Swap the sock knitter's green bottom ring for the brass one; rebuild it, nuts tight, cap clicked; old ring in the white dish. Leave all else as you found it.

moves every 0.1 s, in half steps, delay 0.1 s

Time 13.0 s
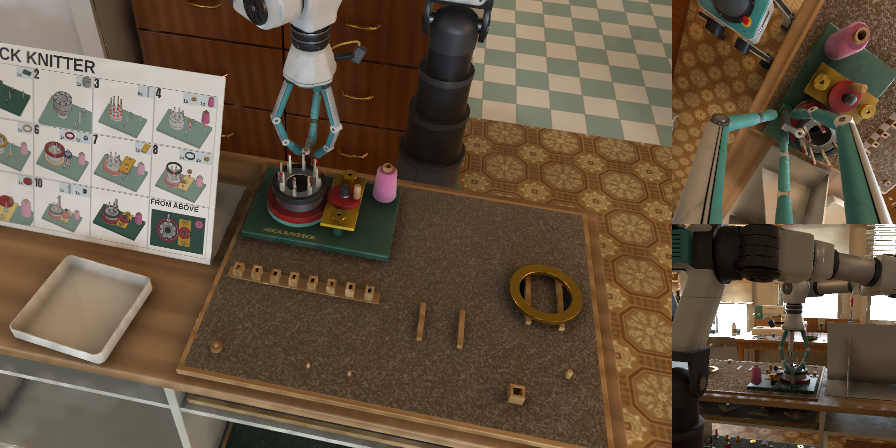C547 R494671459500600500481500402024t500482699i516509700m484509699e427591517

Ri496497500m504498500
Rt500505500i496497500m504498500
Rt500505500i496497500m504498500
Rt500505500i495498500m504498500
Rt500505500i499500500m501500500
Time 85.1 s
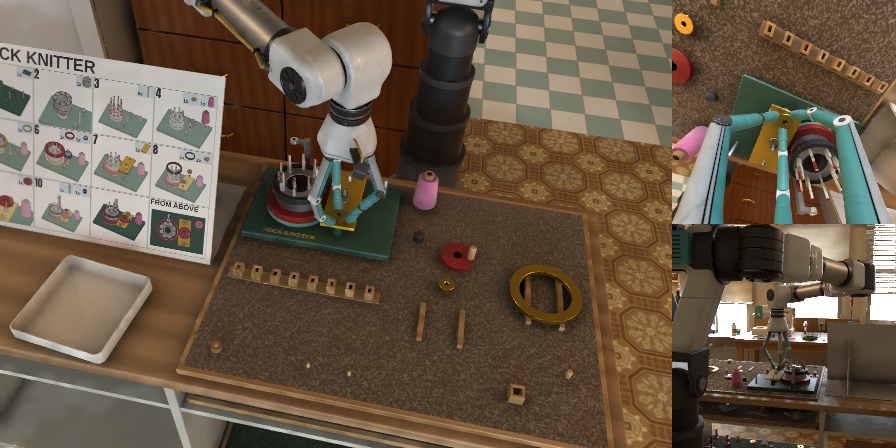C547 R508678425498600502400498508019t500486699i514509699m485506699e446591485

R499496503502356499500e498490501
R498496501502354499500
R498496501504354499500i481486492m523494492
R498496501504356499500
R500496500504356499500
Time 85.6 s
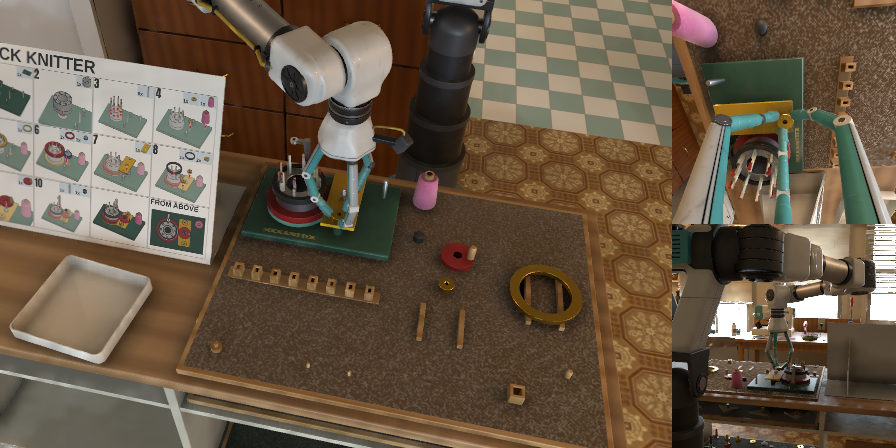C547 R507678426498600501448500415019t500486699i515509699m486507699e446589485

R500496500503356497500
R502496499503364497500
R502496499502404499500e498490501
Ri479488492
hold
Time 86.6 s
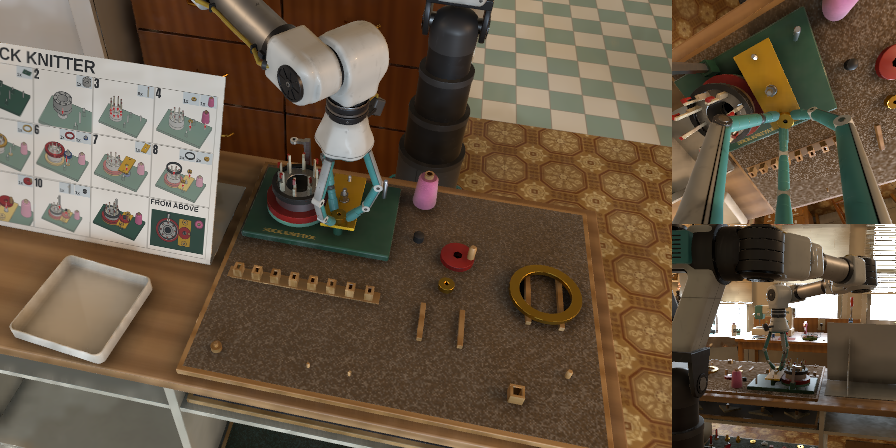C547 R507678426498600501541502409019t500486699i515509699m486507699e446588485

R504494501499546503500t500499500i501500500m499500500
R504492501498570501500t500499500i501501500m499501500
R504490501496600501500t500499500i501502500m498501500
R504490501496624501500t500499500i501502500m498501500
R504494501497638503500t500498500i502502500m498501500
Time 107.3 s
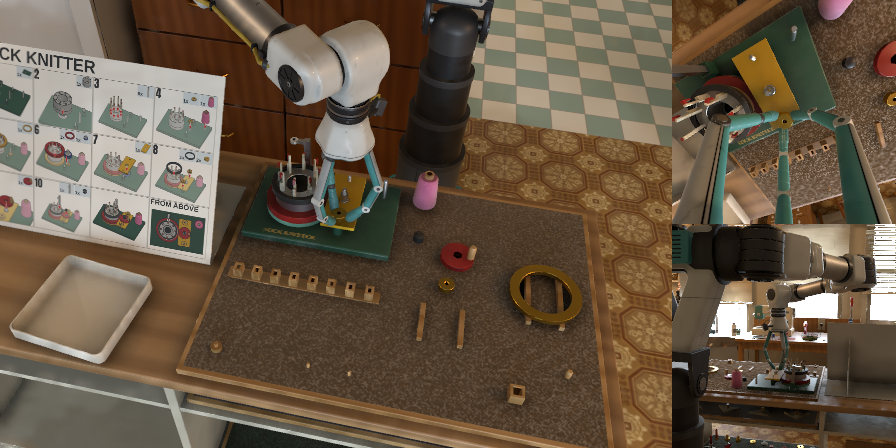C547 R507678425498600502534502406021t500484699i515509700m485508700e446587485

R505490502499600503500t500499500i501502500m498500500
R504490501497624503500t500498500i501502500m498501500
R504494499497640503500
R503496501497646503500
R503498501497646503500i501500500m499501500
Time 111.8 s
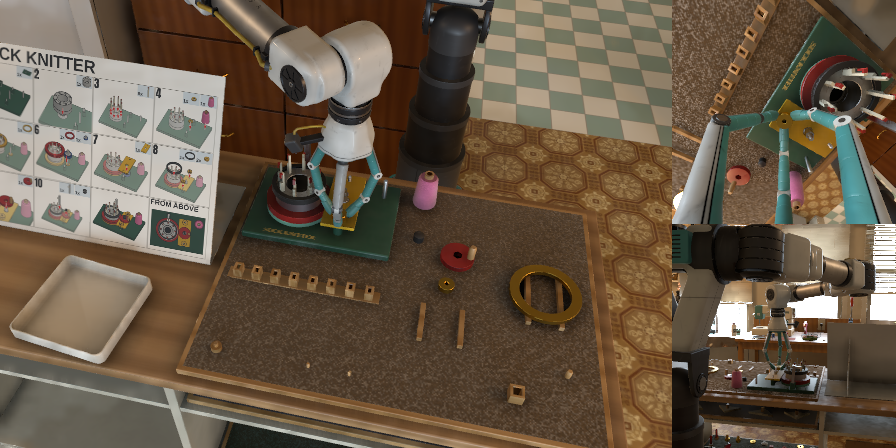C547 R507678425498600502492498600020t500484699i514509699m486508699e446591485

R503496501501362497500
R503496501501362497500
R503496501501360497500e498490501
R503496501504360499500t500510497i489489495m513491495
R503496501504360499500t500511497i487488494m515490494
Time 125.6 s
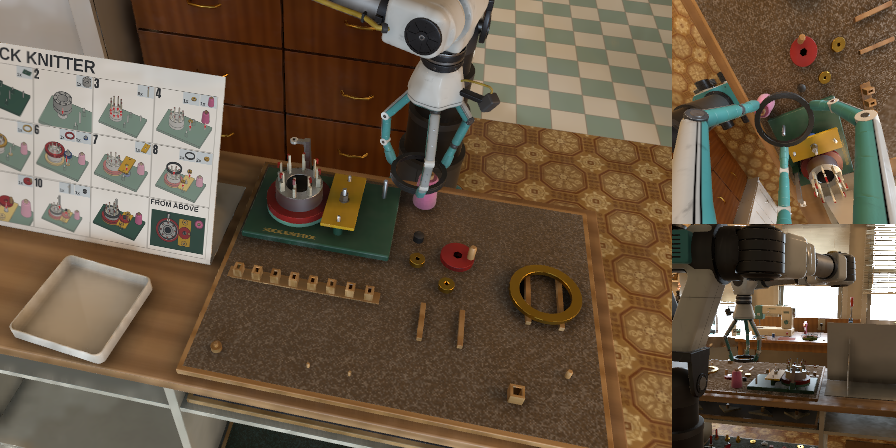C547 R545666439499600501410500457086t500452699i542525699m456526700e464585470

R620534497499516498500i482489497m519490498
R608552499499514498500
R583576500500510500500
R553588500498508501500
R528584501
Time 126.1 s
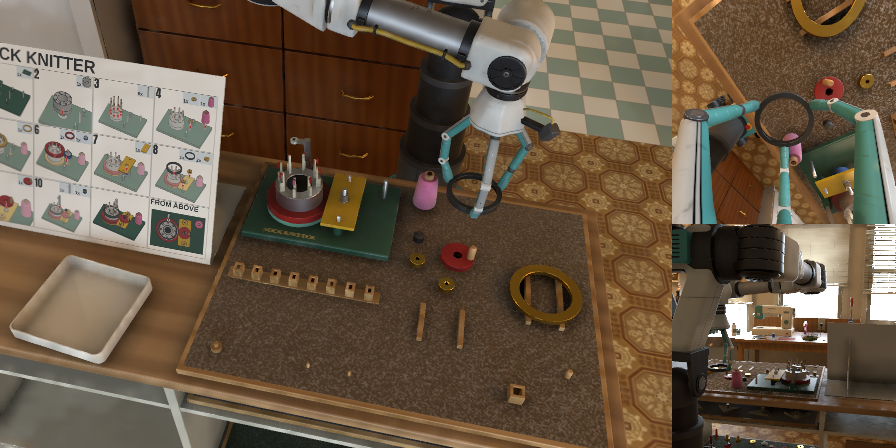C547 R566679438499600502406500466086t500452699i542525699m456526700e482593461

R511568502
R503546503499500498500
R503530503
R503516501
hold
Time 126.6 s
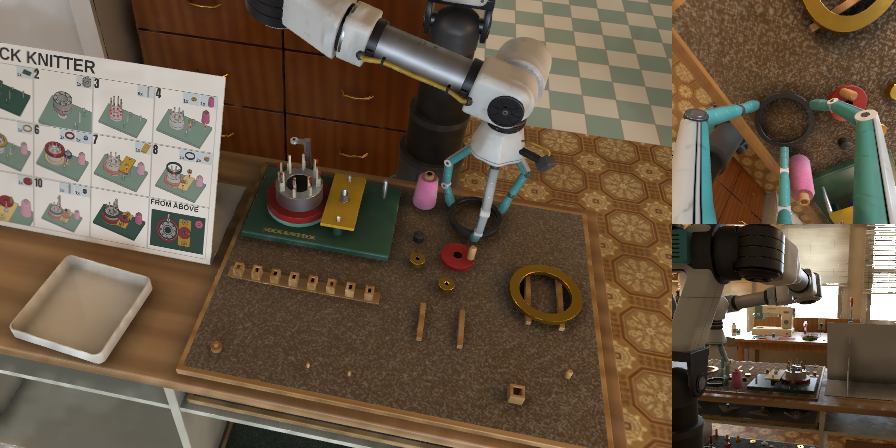C547 R568690438500600501406501467086t500452699i542525699m456526700e484599461

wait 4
R500500500
Ri481491497
hold
R501500502
hold
hold
Rt500506500i490495499m510495499
R503498501t500499500i500500501m500500501
R503496501i501500500m499500500
R503492501t500499500i501501500m499501500
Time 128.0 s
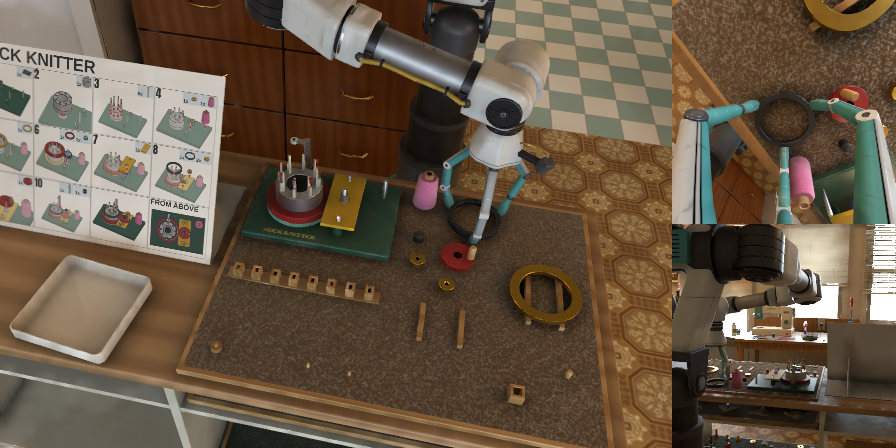C547 R567690438500600501406500467089t500451699i543526699m455527700e484599462

R503480501t500498500i501501500m499501500
R503462501t500497500i502501500m498501500
R503432501t500491500i507504500m493503500
R499406503t500493500i506503500m495503499
R479392501500506500500m498501499
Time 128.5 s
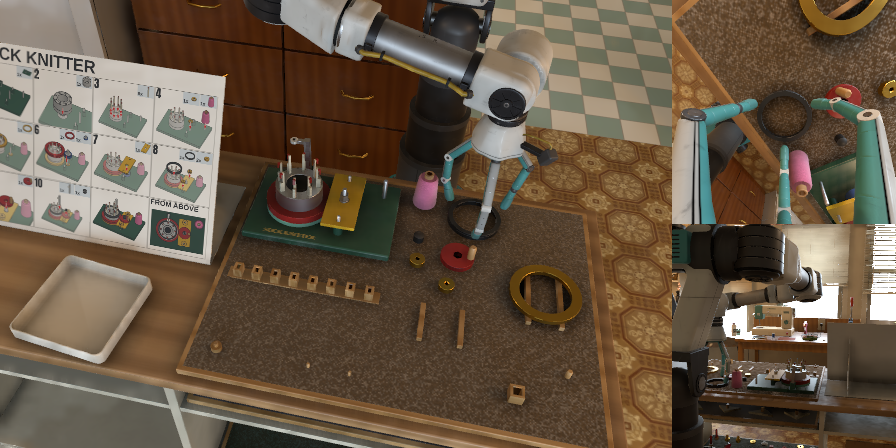C547 R567682438500600501406501467101t500443699i549529699m450529700e483594461

R456394501501512502500
R422424501501520502500
R396458502501526502500
R377488502500530500500
R371504502500532500500
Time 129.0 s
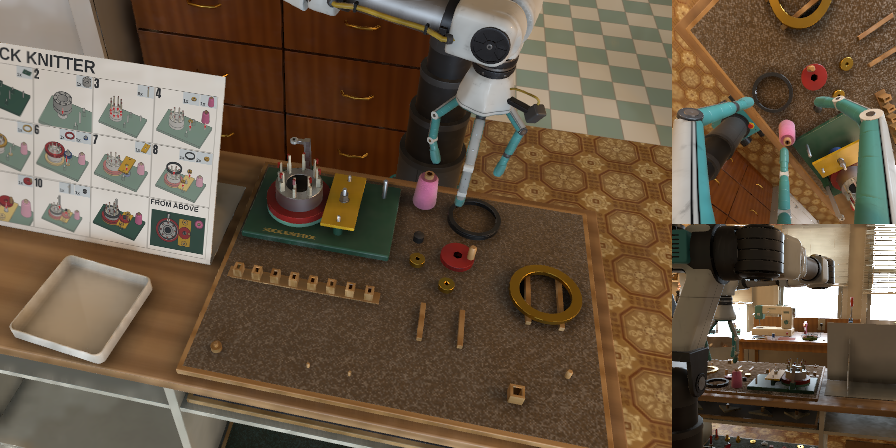C547 R556665438500600501403500477104t500442699i550529699m450529699e471586465

R371512502501532502500
R373514502501532502500e408498574
R373516502499532503500
R375516501499532503500
R388518502499530503500
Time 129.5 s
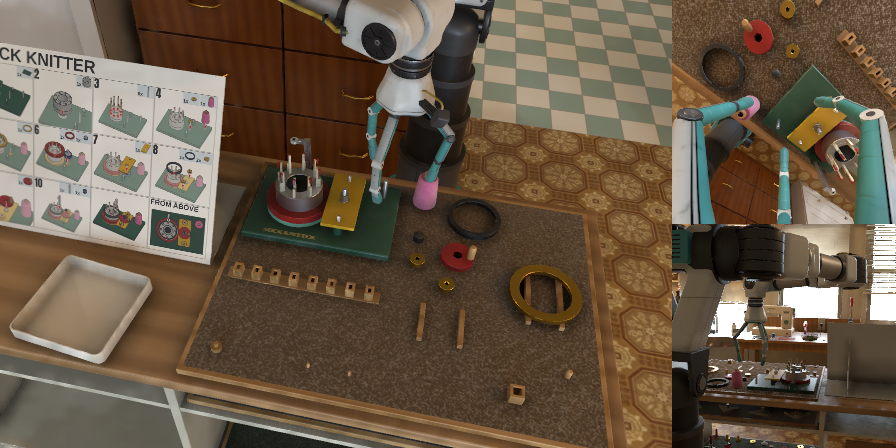C547 R527668438500600500400500501104t500442699i550529699m450529699e450586481

R407520502500524500500
R439526501500516500500
R466528500
R489522500
hold
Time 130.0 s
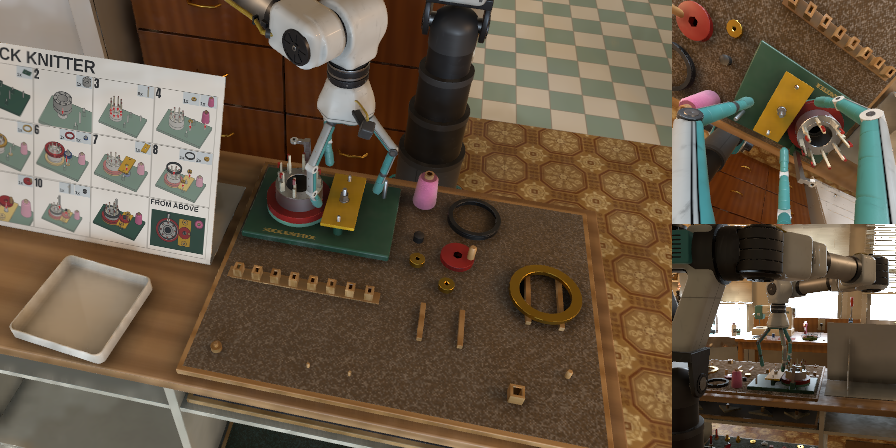C547 R507674438500600500402500518104t500442699i550529699m450529699e439588493

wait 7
R503496501
hold
hold
hold
R503510503500502500500
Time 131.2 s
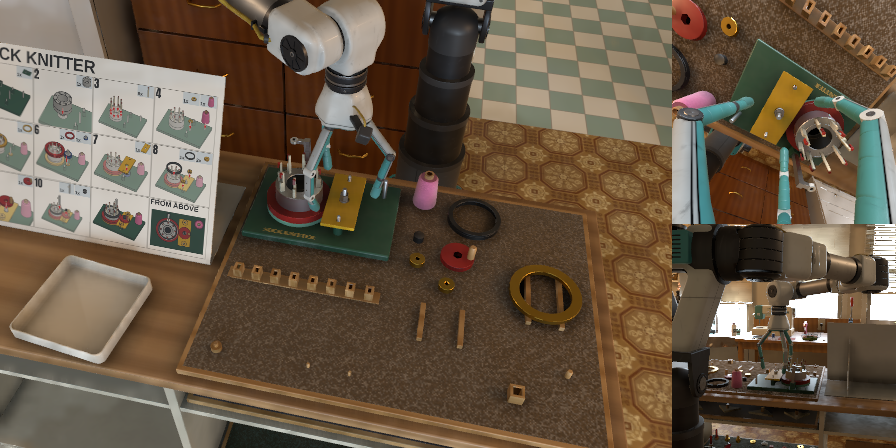C547 R507675438500600500402500518104t500442699i550529699m450529699e439588493

R503524503
R503534503
R503532501
R503520503
hold
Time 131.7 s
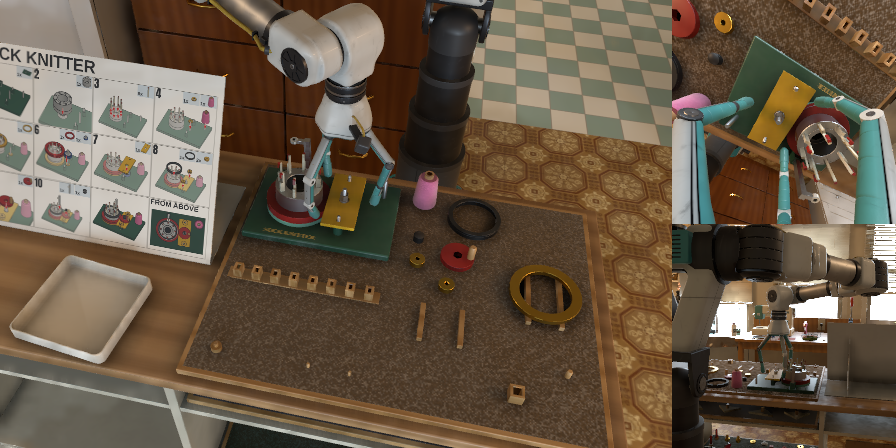C547 R507680438500600500402500518104t500442699i550529699m450529699e440591493

R503500501
hold
hold
Rt500514500i490494500m510494500
Rt500513500
Rt500512500
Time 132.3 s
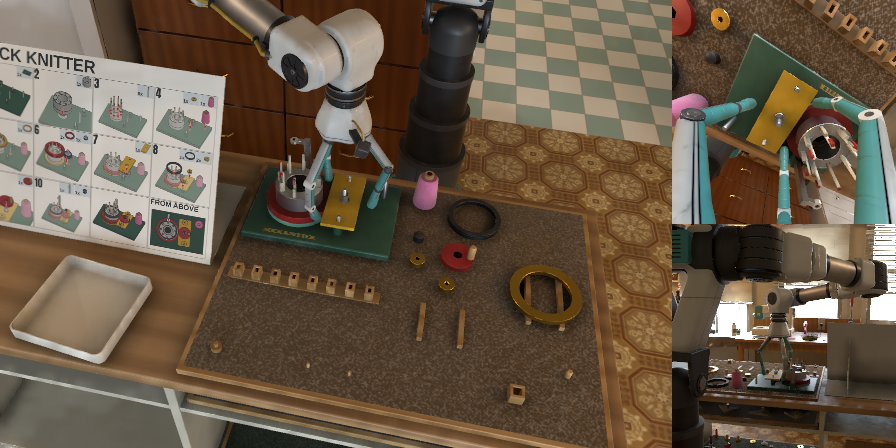C547 R507681438500600500402500518089t500450699i545526699m455526699e440591493

Rt500510500
Rt500509500
Rt500509500
Rt500509500i498497500m501497501
Ri498495500m502495501
R501498502t500508500i498493500m502493501
Ri497491500m503491500
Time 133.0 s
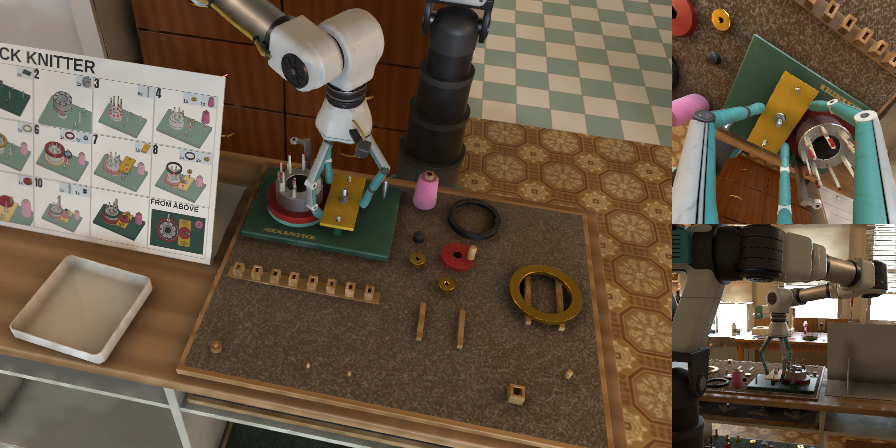C547 R507681438500600500402500518078t500460700i541525700m459525700e440591493

Ri497490500m503490500
hold
hold
R503486501
R503474501
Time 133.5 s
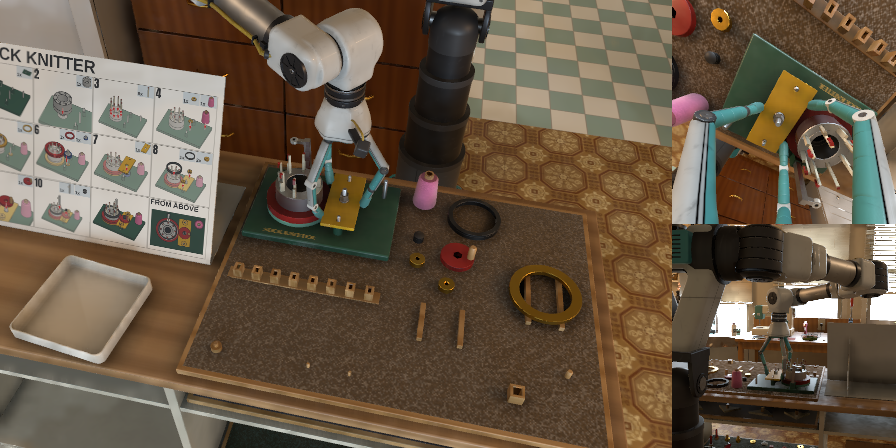C547 R507681438500600500402500518077t500458701i541523700m459523701e440591493

R503462501
R503452503
R504430501e496464501
R509410495500506500500
R525406474501524502500
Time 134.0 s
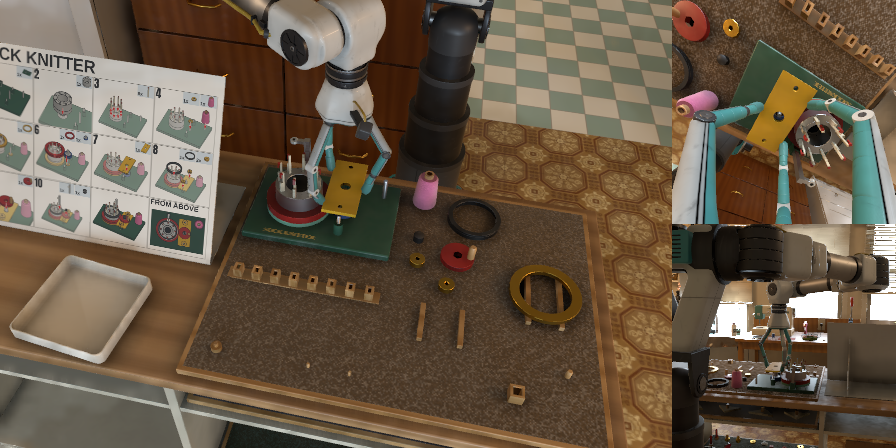C547 R507671438500600500402500519077t500458701i541523700m459522701e439587493

R545422449500546500500
R564464424500568500500
R575506409500580500500
R580536403500586500500
R580548403498588501500
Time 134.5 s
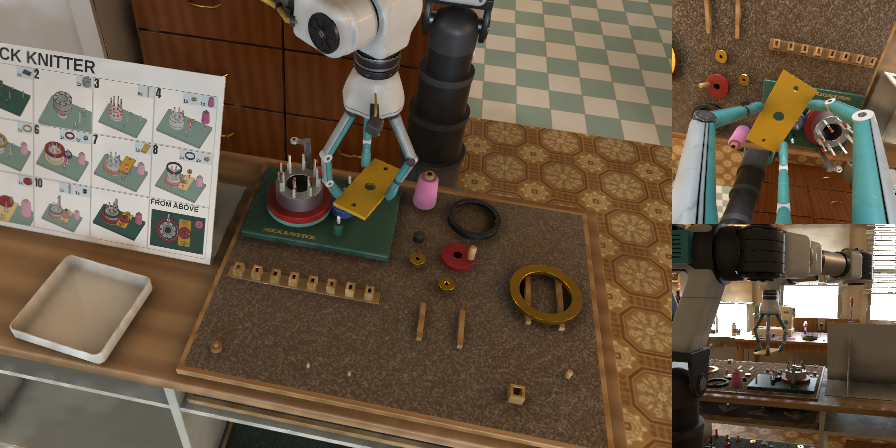C547 R518661424500600501418500558077t500458701i541523700m459522701e448582482

R580554403498588501500
R580554403498588501500
R580554405498586501500
R578552406496586501500
R573550409496582501500
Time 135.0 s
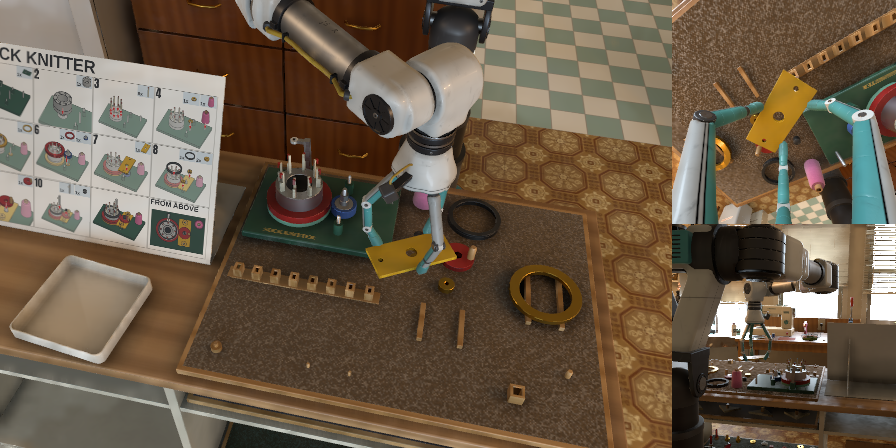C547 R535674402500600501472499596077t500458701i541522700m459522701e471590466

R568548418496574501500
R552550438496556499500
R532552461496536499500
R515544482498518501500
R504532494498508501500
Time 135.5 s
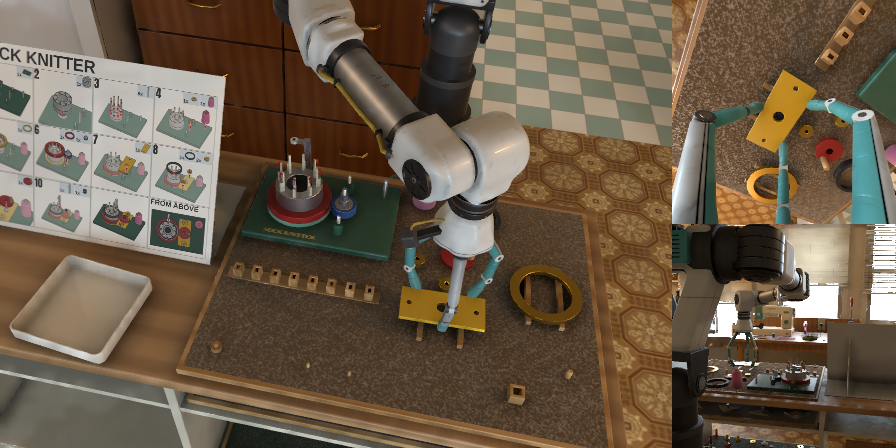C547 R547686387500600501517499598077t500458701i541522700m459522701e495598458

R502516499
R501506502
hold
hold
Rt500505500i500501500m500501500
Rt500499500i500499500m500500501
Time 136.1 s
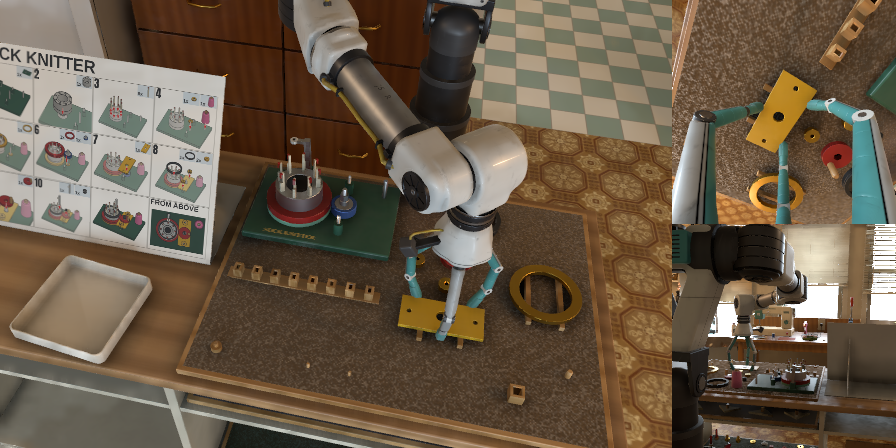C547 R547688387500600500519500598078t500458701i541523700m459523701e496599458

R501496502i501500500m499500500
R503492501t500498500i502500500m499500500
R503480501t500498500i503501500m498500500
R501464504t500497500i503501500m497501500
R491440512500498500500t500490499i507504500m493504499
R480422522500496500500t500486499i510506500m489507499
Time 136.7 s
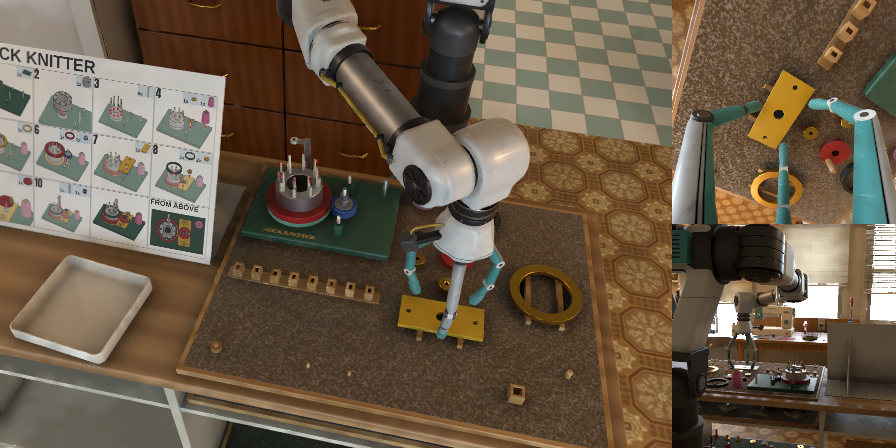C547 R547685387500600500518500598085t500454701i544525700m456525701e495598458

R460418542500492500500t500484499i513508499m487508499
R440430562500488500500t500485499i513508499m487508499
R424448577500486500500t500491499i508505499m493504499
R415462582503486501500i502501500m498501500
R412470585503486501500
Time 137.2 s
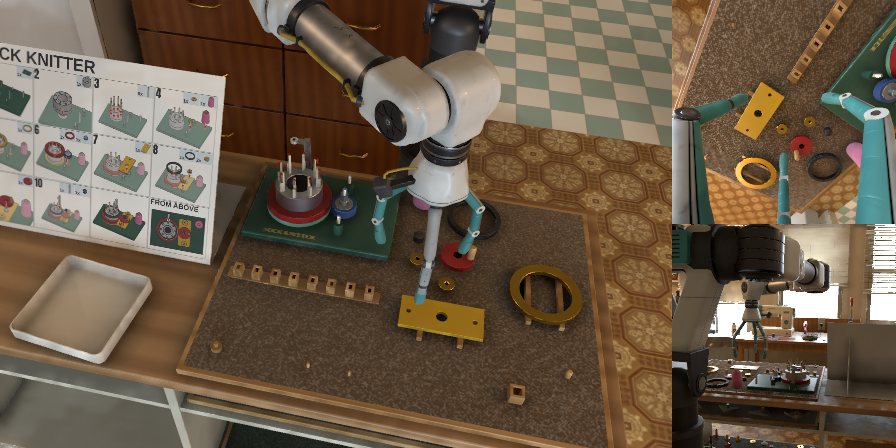C547 R535670398500600498511501599127t500431699i561535699m439535699e477590463

R413474587503484501500m501500500e395478564
R413474587502484499500i499500500
R414474586503484501500
R414476586503484501500
R414476586503484501500
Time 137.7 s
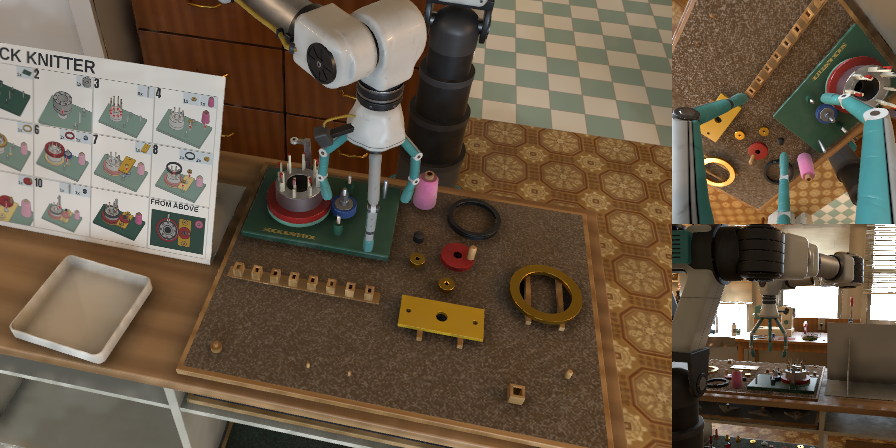C547 R514664419500600499498501600125t500431699i560535700m440535700e450584481

R413476587502484499500
R412480585503484501500
R417502581503486501500
R425530574503486501500
R446560556
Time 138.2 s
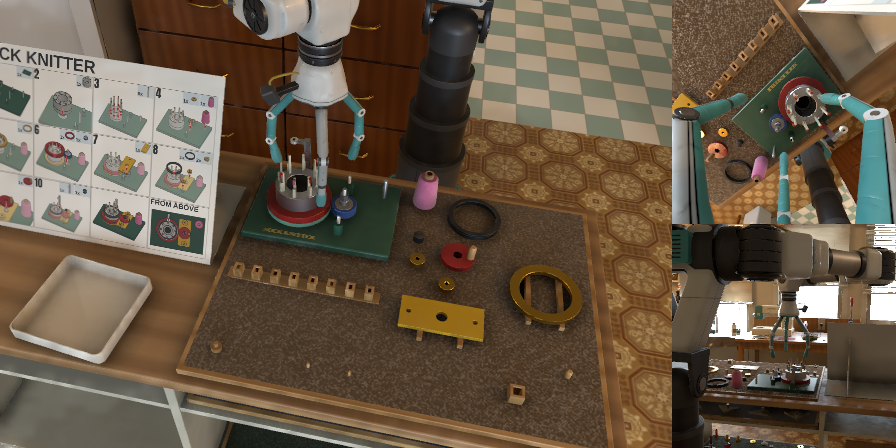C547 R496662435500600499487501599125t500431699i560535700m440535700e436583497

R469574532
R490568514
R498552505500498500500
R501528504
hold
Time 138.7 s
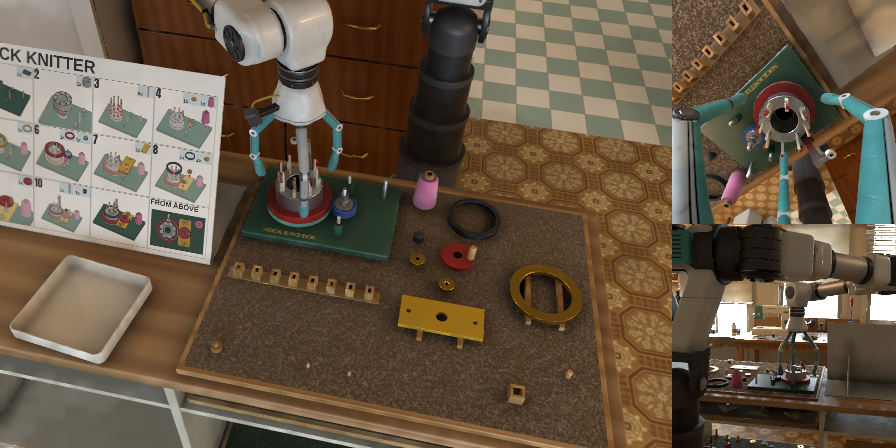C547 R490677441500600500484500599125t500431699i560535700m440535700e431589506

hold
hold
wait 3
R504512499e500500500
R504526499
R502534499
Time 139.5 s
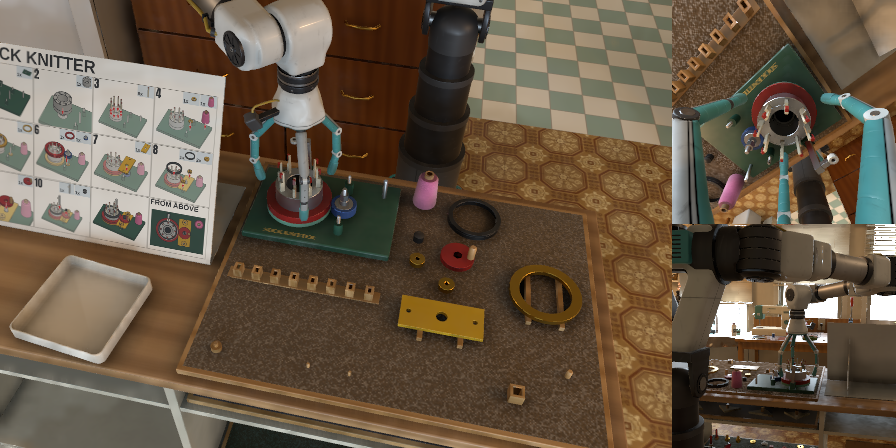C547 R490679441500600500484500599125t500431699i560535700m440535700e432589505

R503532501
R503520501
hold
hold
hold
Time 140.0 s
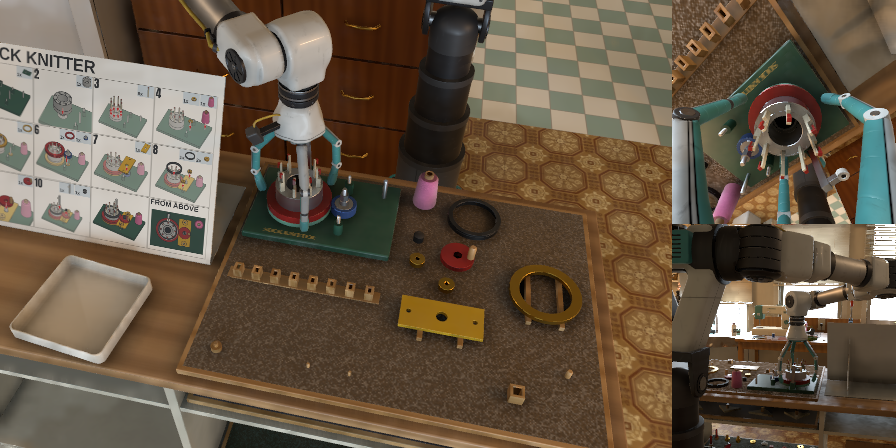C547 R490684441500600500484500599125t500431699i560535700m440535700e432591505

Rt500503500i498498500m502499500
Rt500506500i496497500m504497500
Rt500506500i496497500m504497500
Rt500506500i495498500m504497500
Rt500506500i495498500m505498500
Rt500506500i495498500m505498500
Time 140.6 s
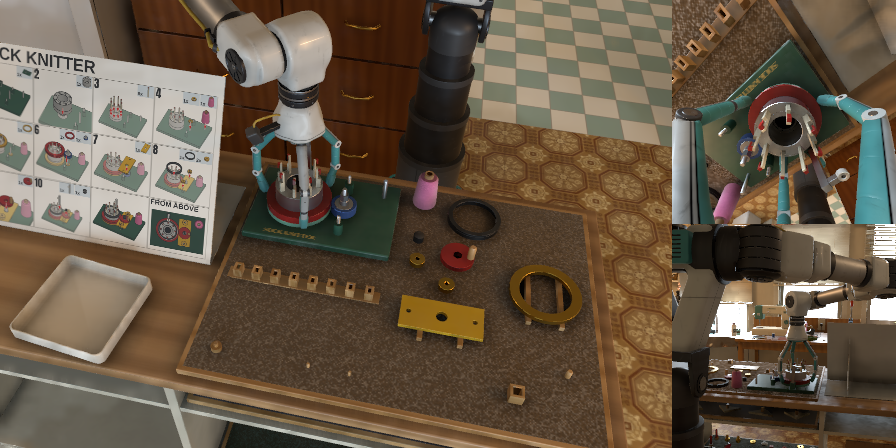C547 R490684441500600500484500599111t500439699i554531699m445531699e432591505

Rt500506500i496497500m501500500
Rt500506500i493496500m507496500
Rt500511500i485491500m516491500
Rt500517499i478487499m523486499
Rm522487499
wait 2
R501486502
R501470502
R503450501
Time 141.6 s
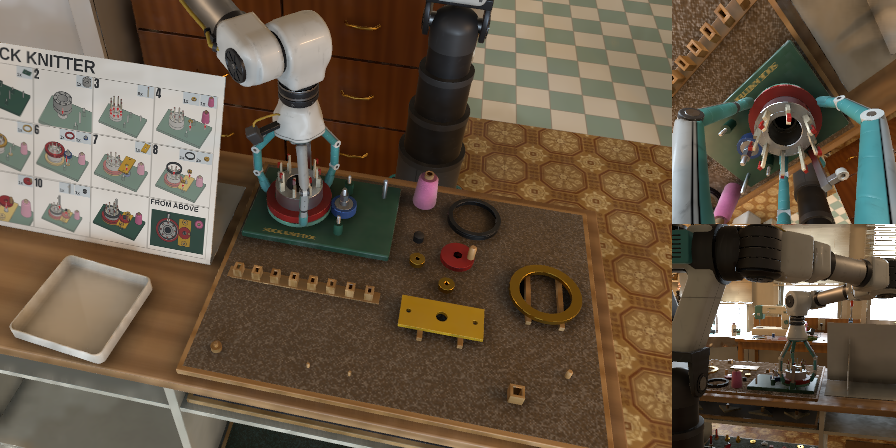C547 R490683441500600500484500599106t500443699i552530699m447530700e432591505

R503434503
R503420503
R505408502
R511394500
R523384500e505454490
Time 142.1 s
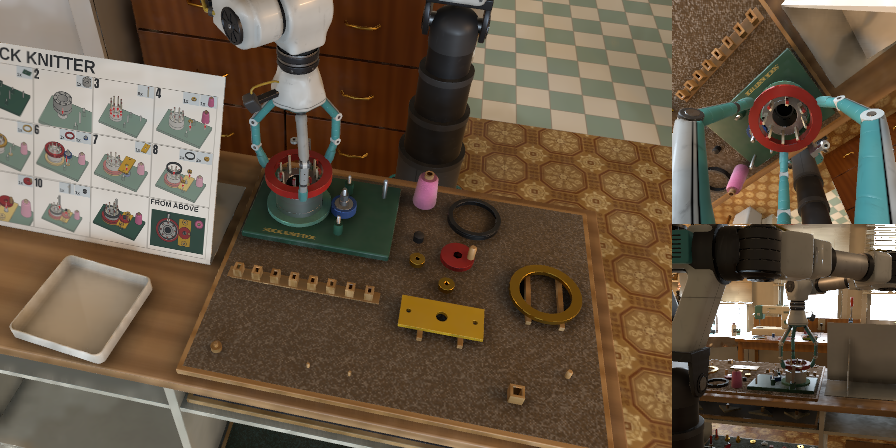C547 R490665441500600500484500599106t500443699i552530699m448530700e431585506

R558402496e519458465
R591432492e536468440
R619472489
R629500487
R634516488
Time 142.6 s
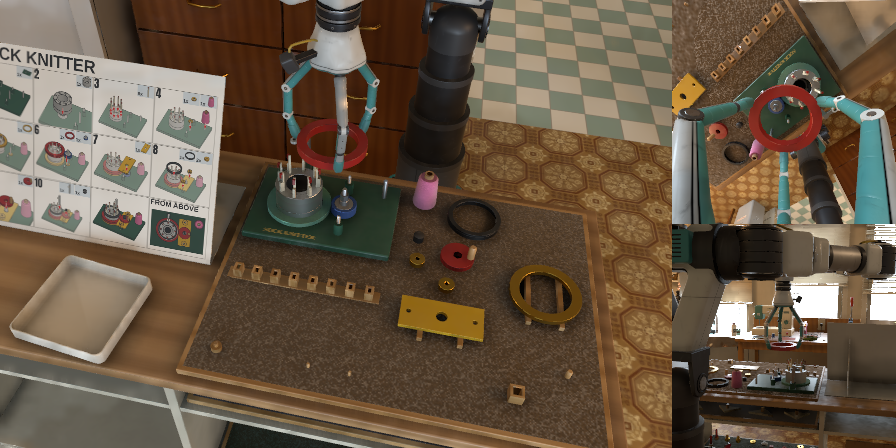C547 R506652439500600500484500599105t500443699i552530699m448530700e436578497

R634522488
R634522489
R634522489
R634522489
R632522488i478488499m522489499e598510430
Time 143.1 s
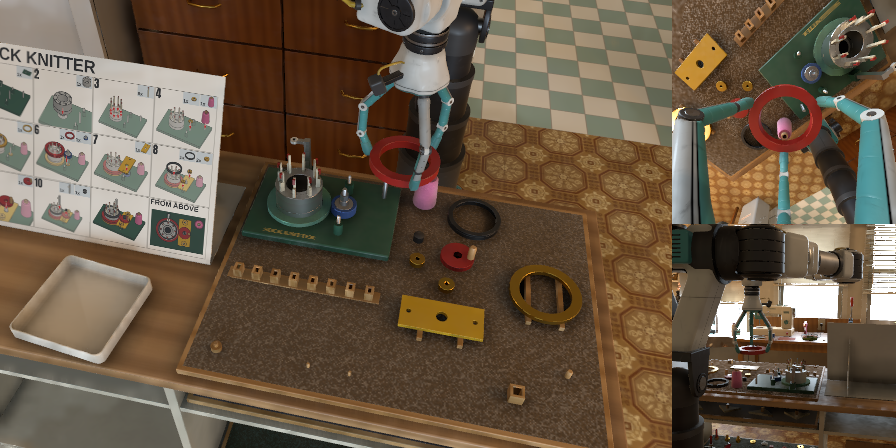C547 R535657436500600500484500599105t500443699i552530699m448530700e454581477

R632522488
R632522488
R634522489
R634522489
R634520489
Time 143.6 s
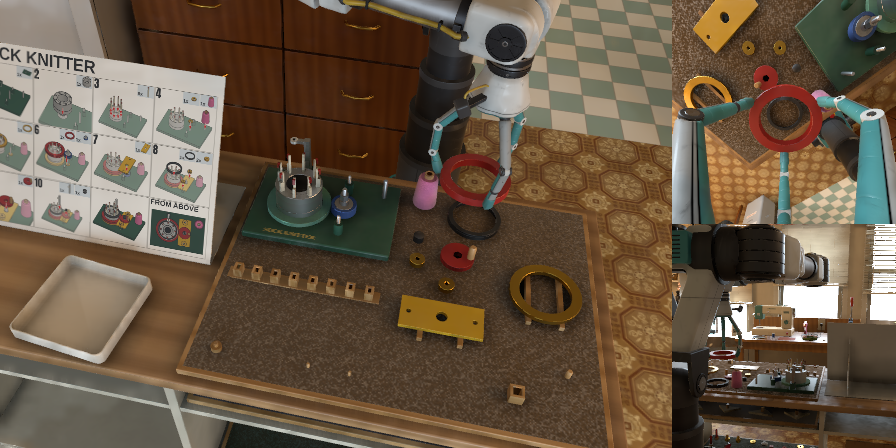C547 R564663433500600500484500599105t500444699i552531699m448531700e478584462

R632522488
R628534490
R618550491
R593574494
R564592496
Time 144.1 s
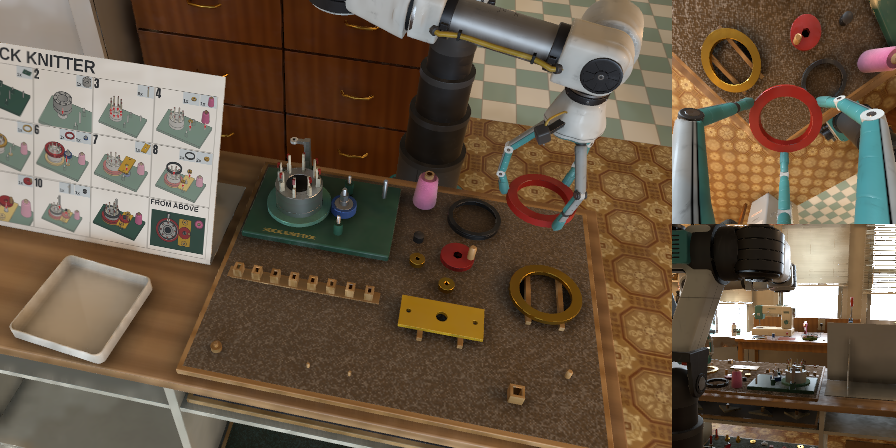C547 R594673430499600501484499599105t500444699i552531699m448531700e509591455

R535590498
R515574501
R504550501
R501534502
R501518502
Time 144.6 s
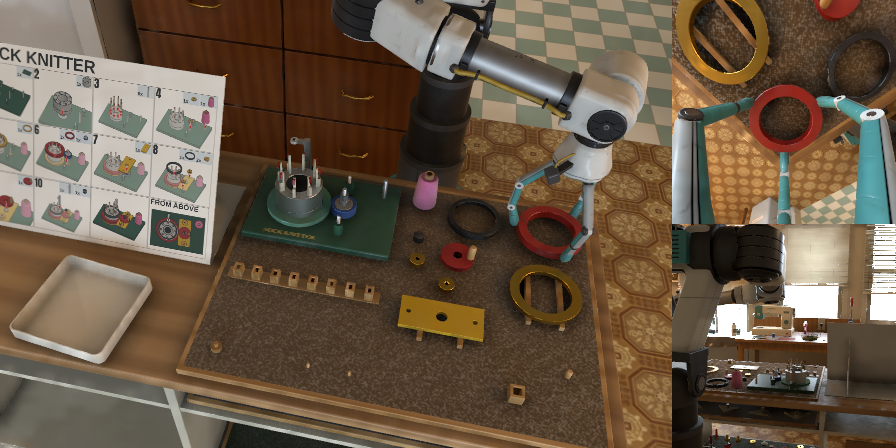C547 R598688429500600500484500599105t500444699i552531699m448531700e515599456

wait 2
Rt500511500i484491500m516491500
R503498501t500504500i494497500m505497500
Rt500499500i501500500m499500500
R503494501t500499500i501501500m499501500
R501482502t500498500i501501500m499501500
R501464502t500498500i501501500m498501500
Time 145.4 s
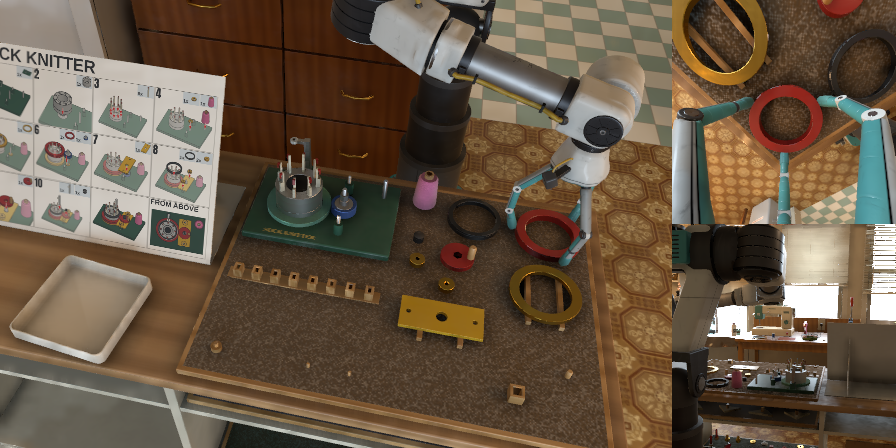C547 R598689429500600500484500599110t500442699i554532699m446532699e515600456

R501444502t500493500i505502500m495502500
R503430501t500490500i507503500m493503500
R503434501i504502500m496502500
R503448501i501500500m499500500
R501472502
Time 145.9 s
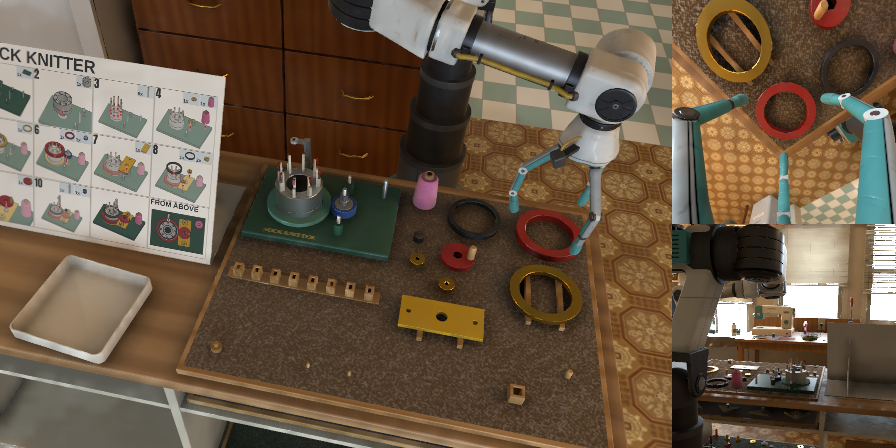C547 R598678429500600500484500599125t500432699i560535700m440535700e514594455

hold
hold
hold
hold
B501493500
B503481500
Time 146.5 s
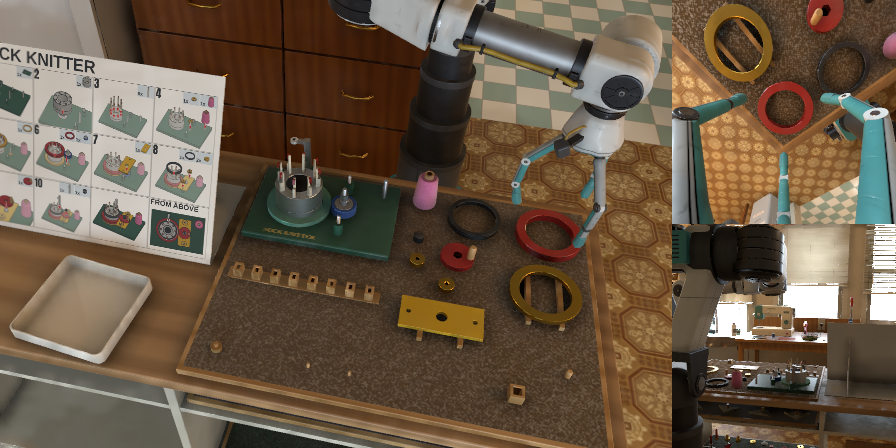C547 R598675429500600500484500599125t500431699i560534700m440535700e513592455

R497496503 B505467500
B507455500
B509446500
B510442500
B510441500
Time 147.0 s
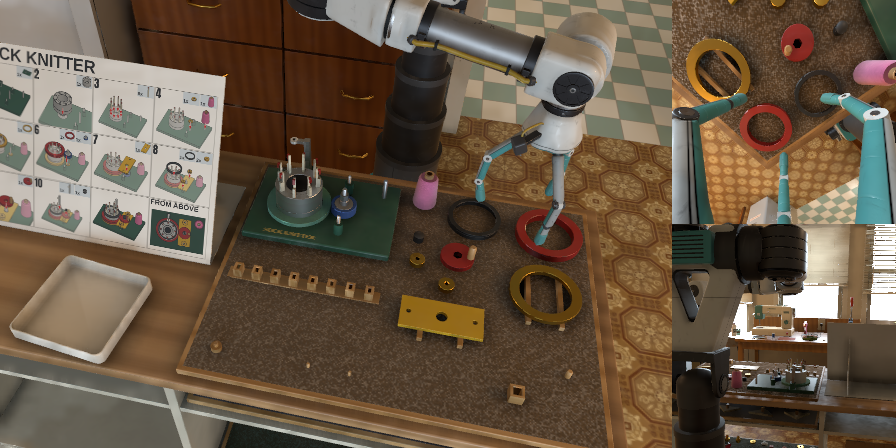C547 R575675431500600500484500599125t500431699i560534700m440534700e485592457

B509444500
R507500502 B508450500
B507459499
B505470499
B503482500
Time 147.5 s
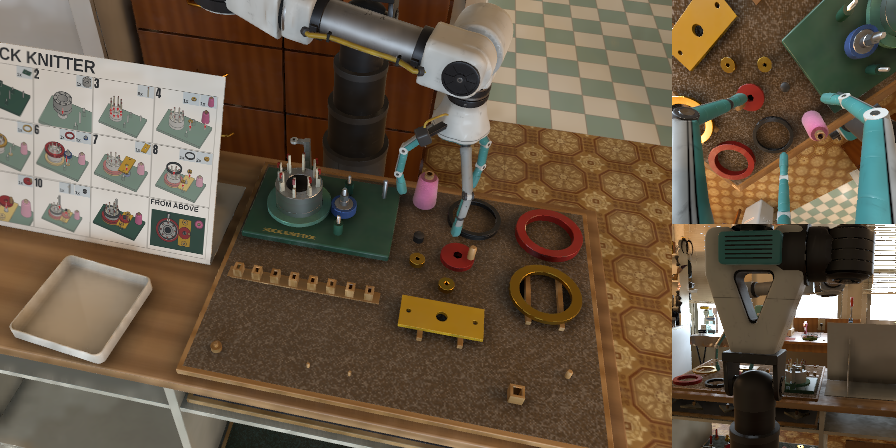C547 R546675433501600500484500599125t500431699i560534700m440534700e462592458

hold
hold
hold
hold
hold
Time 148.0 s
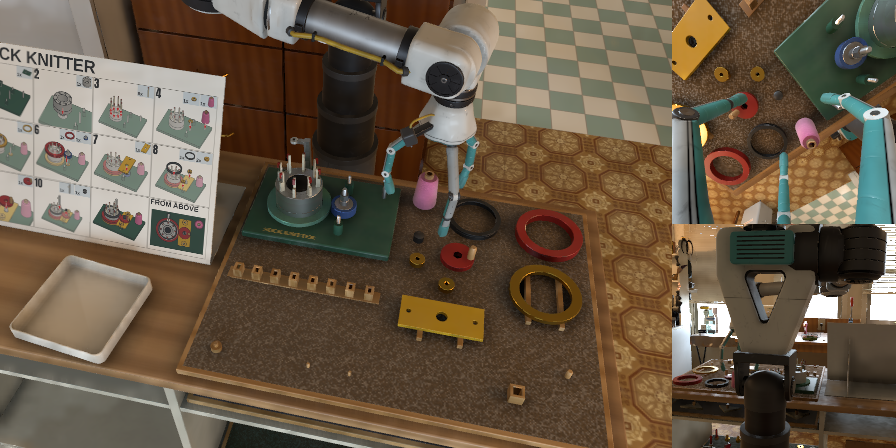C547 R546675432500600500484500599125t500431699i560534700m440534700e461592458

hold
hold
hold
hold
hold
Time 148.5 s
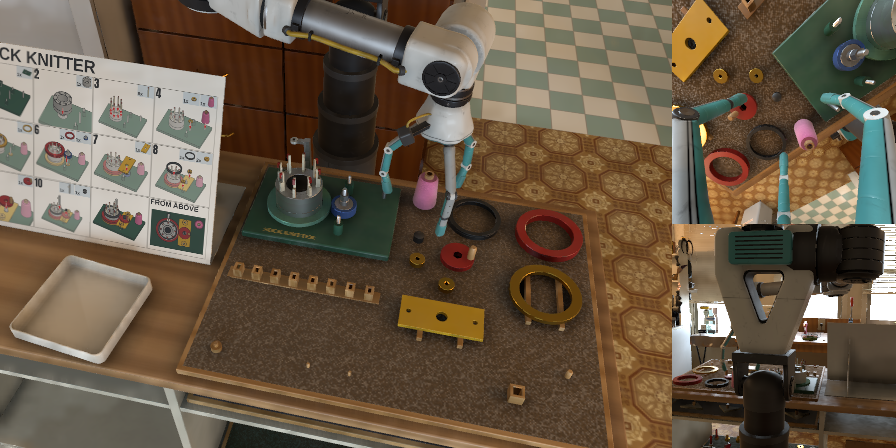C547 R544675433500600500484500599125t500431699i560534700m440534700e459592458

R499484503t500501500i499499500m501499500
R491472503
R470462507
R446462509
R417462513
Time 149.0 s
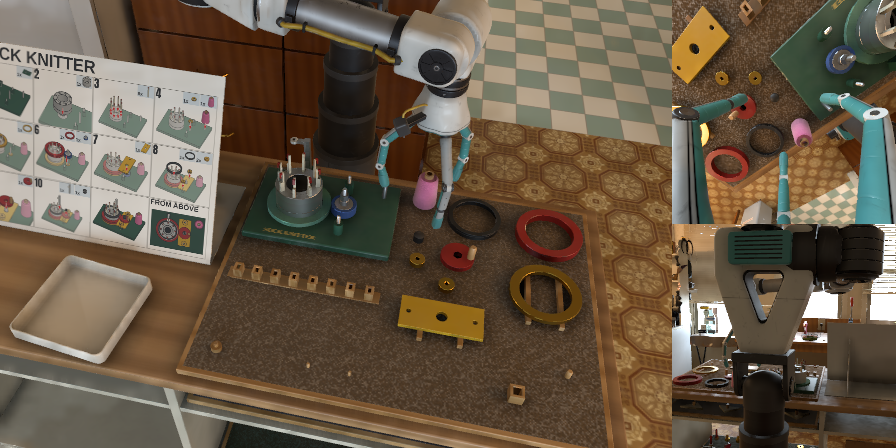C547 R541670433500600500484500599124t500432699i559534699m441534699e457590458

R398464518
R388464520
R384464521
R383464519
R383466519
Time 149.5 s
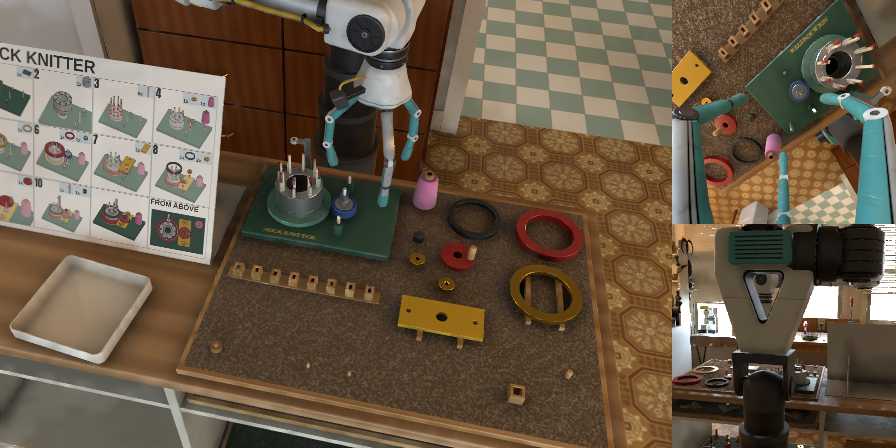C547 R518663437501600499484501599124t500432699i559534699m441534699e435586462

R383474519
R388492520
R406530517
R432568512
R462590507
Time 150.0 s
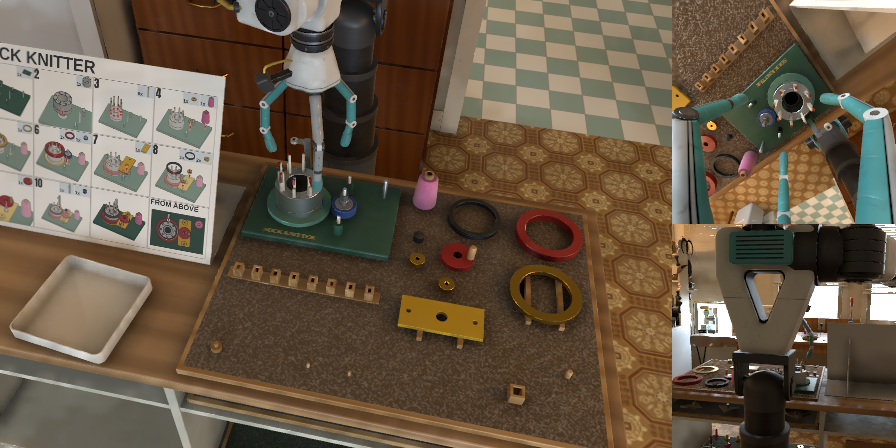C547 R492664441501600500484501599124t500432699i559534699m441534699e410586474

R484592504
R499574503
R503552501
R503526501
hold
